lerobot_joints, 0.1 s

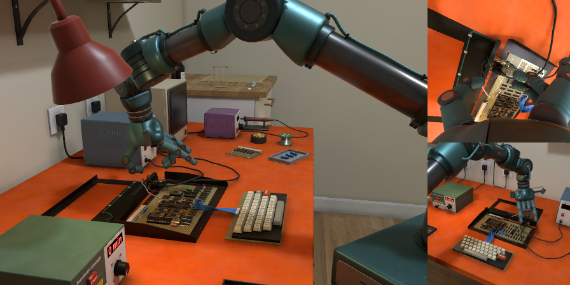R joints -34 56 65 27 60 119, 657 318 64, 8 -22 -97, -32 -93 18, 48, tips 0 -34 128, 35 102 129, 12 32 131, -12 32 131, -35 102 129. Camera -307 740 429, 81 -51 -27, -53 -85 0
{"j1.pos": -34.2, "j2.pos": 55.8, "j3.pos": 65.0, "j4.pos": 26.9, "j5.pos": 59.5, "j6.pos": 118.8, "grip.pos": 38, "thumb_x.pos": 0.0, "thumb_y.pos": -34.4, "thumb_z.pos": 128.2, "index_x.pos": 34.5, "index_y.pos": 102.2, "index_z.pos": 128.9, "middle_x.pos": 11.5, "middle_y.pos": 31.7, "middle_z.pos": 130.8, "ring_x.pos": -11.5, "ring_y.pos": 31.9, "ring_z.pos": 130.6, "little_x.pos": -34.5, "little_y.pos": 102.4, "little_z.pos": 129.1}

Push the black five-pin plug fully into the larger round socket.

{"j1.pos": -33.7, "j2.pos": 56.0, "j3.pos": 64.7, "j4.pos": 25.3, "j5.pos": 60.2, "j6.pos": 128.9, "grip.pos": 39, "thumb_x.pos": 0.0, "thumb_y.pos": -34.5, "thumb_z.pos": 128.0, "index_x.pos": 34.5, "index_y.pos": 101.9, "index_z.pos": 129.3, "middle_x.pos": 11.5, "middle_y.pos": 32.5, "middle_z.pos": 130.6, "ring_x.pos": -11.5, "ring_y.pos": 32.0, "ring_z.pos": 130.5, "little_x.pos": -34.5, "little_y.pos": 101.8, "little_z.pos": 129.7}
